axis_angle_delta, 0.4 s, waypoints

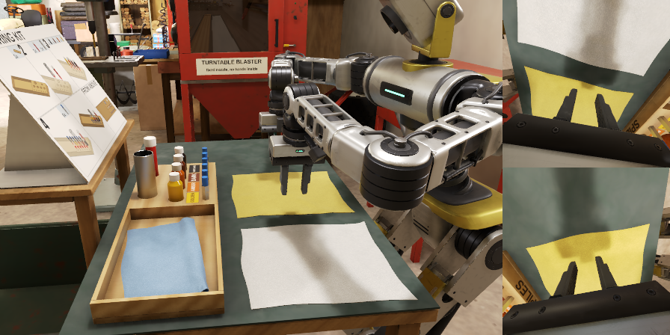R 304 -204 64, 2 9 -100, -99 15 -1, 34. L 347 13 73, -2 -16 -99, 99 -15 1, 34. Base. Camera 649 778 453, -24 -90 -37, -96 26 -1

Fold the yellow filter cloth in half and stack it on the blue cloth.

right position: -0.7 -1.0 -2.9; rotation: -0.39 0.92 -0.05 0.3
left position: -1.5 -2.4 -3.5; rotation: 0.04 0.99 0.10 0.7
base: 0.0 0.0 0.0
